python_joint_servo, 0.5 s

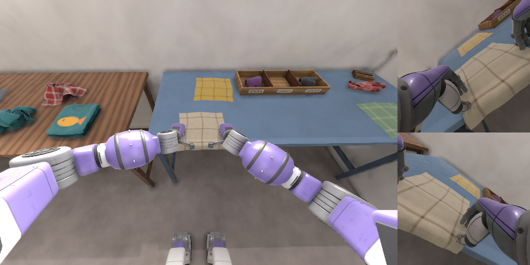R joints 40 31 -53 100 -3 -64 63, 495 -118 36, 16 -1 -99, 99 -6 16, 27, tips 15 25 124, 21 67 126, 4 67 126, -13 66 122. L joints 62 35 -84 99 4 -62 81, 495 85 37, 15 0 -99, -99 5 -15, 23, tips 15 -27 124, 21 -66 125, 4 -66 125, -13 -66 122. Torso joints 497. Base. Head 0 54. Camera 121 0 600, 59 0 -81, 0 -100 0
right.servo_j([0.693, 0.543, -0.928, 1.745, -0.057, -1.118, 1.096])
right.gripper.move(0.027)
right.move_thumb(0.015, 0.025, 0.124)
right.move_index(0.021, 0.067, 0.126)
right.move_middle(0.004, 0.067, 0.126)
right.move_ring(-0.013, 0.066, 0.122)
left.servo_j([1.083, 0.614, -1.461, 1.724, 0.068, -1.080, 1.408])
left.gripper.move(0.023)
left.move_thumb(0.015, -0.027, 0.124)
left.move_index(0.021, -0.066, 0.125)
left.move_middle(0.004, -0.066, 0.125)
left.move_ring(-0.013, -0.066, 0.122)
torso.move(0.497)
base.move(0.000, 0.000, 0.000)
head.move(-0.001, 0.943)

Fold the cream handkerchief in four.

right.servo_j([0.532, 0.580, -0.921, 1.807, -0.434, -0.983, 1.281])
right.gripper.move(0.034)
right.move_thumb(0.015, 0.023, 0.124)
right.move_index(0.021, 0.071, 0.126)
right.move_middle(0.003, 0.070, 0.125)
right.move_ring(-0.013, 0.071, 0.122)
left.servo_j([0.951, 0.653, -1.485, 1.799, -0.348, -1.125, 1.622])
left.gripper.move(0.034)
left.move_thumb(0.015, -0.023, 0.124)
left.move_index(0.021, -0.071, 0.125)
left.move_middle(0.004, -0.070, 0.125)
left.move_ring(-0.013, -0.071, 0.122)
head.move(-0.002, 0.942)
